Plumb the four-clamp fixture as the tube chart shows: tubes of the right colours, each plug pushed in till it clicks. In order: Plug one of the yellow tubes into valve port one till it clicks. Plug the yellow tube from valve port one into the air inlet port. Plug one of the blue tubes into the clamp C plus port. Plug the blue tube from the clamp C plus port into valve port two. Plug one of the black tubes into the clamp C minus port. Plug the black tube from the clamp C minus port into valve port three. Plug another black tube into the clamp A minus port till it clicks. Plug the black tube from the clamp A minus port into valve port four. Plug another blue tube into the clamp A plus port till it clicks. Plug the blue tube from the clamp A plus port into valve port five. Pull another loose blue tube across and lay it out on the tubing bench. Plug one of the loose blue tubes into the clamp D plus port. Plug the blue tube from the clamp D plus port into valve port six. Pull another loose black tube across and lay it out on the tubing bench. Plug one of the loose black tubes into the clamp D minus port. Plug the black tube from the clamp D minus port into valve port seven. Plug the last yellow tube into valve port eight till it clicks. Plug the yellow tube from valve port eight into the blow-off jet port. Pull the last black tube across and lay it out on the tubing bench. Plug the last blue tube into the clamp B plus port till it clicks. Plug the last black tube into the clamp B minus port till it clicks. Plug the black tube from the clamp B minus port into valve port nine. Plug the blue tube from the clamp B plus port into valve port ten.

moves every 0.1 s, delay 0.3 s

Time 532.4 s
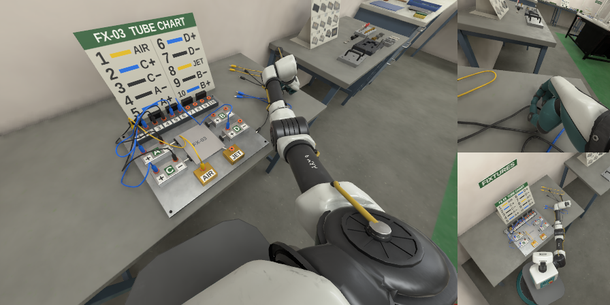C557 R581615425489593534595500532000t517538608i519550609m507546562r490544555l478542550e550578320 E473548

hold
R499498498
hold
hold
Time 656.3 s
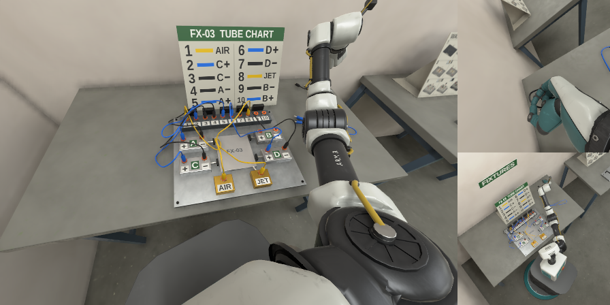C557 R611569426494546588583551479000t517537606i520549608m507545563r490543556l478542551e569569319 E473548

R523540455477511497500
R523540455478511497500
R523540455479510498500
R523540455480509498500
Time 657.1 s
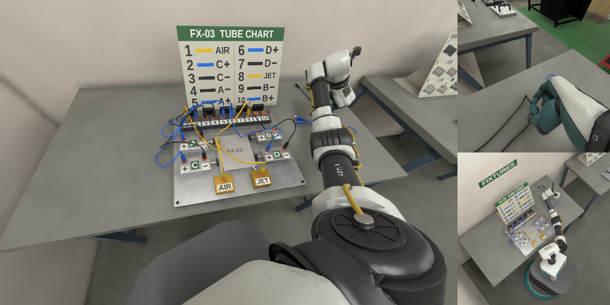C557 R632606388521589540573513433000t517537606i519549608m507545563r490543556l478542551e579580310 E473548

R505508487495502499500
R502503492i505479481
R500499496499501500500
hold
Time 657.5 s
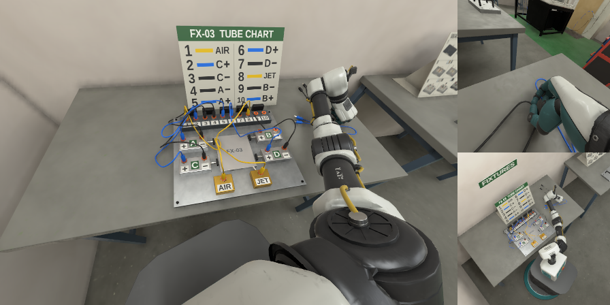C557 R638616377525594525568501427000t517537606i520549608m507545563r490543556l478542551e580582308 E473548

hold
hold
hold
hold
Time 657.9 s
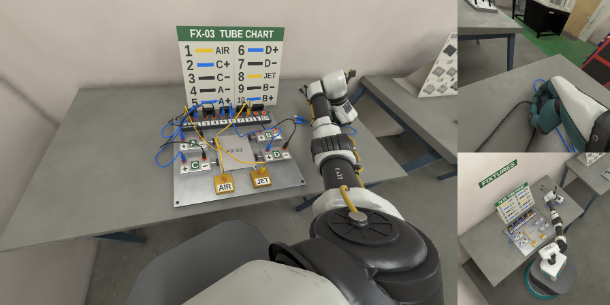C557 R638617377525594523568500426000t517537606i520549608m507545563r490543556l478542551e579581309 E473548

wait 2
R499499498t503520489i504483486m500500501r500500501
Rt501503502i500500501m500498503r500498503l500499501
Rt497483509i496526509m500499506r500498505l501498506
Rt497473509i496531509m500499506r500498508l500498505
Rt498469507i496537505m500500506
R499501498t497474502i497531501m499500506r500500504l500500502
R499502498t497480500i498523499r500500502
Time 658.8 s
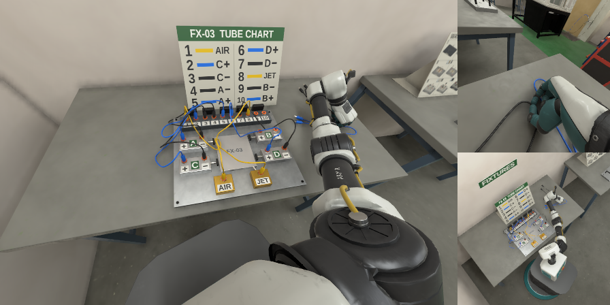C557 R638617377526594523568500426004t517533611i518560613m507544567r490541560l479540554e580581309 E473548

R498501499t496486500i499514499m500500503l501500502
R498498499i499505500r500500501
R498495498t495495500i500493501l500500502
R498491498t498499500i501487501
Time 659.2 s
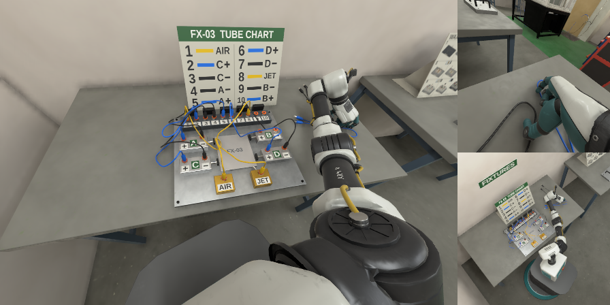C557 R639616377526594523568500426047t516506615i515593616m506544573r490540565l478539557e580581310 E473548

R499488497t500505501i501488501l500500501
R499486497t503509501
R499486497t501509501
R499484498i500499500
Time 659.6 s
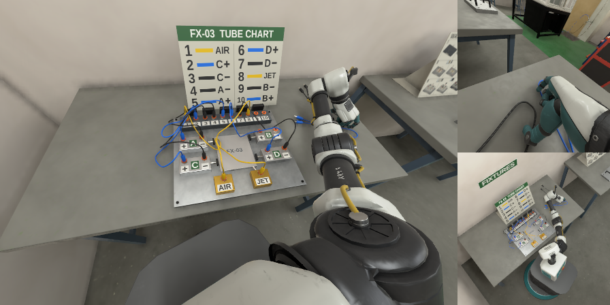C557 R638614377525594523568500426054t512498615i514592617m506544574r490540566l478539559e580580309 E473548

R500483498
R500481498t501501500
R500480498
R499482498
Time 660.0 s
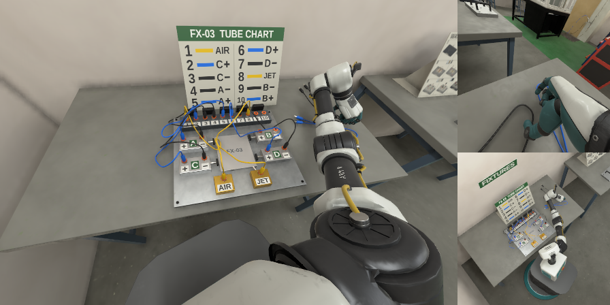C557 R638608377525594523568500426041t513508617i515585617m506544574r490540566l478539559e581579309 E473548

R499485497
R499489497
R499492498
R499496498
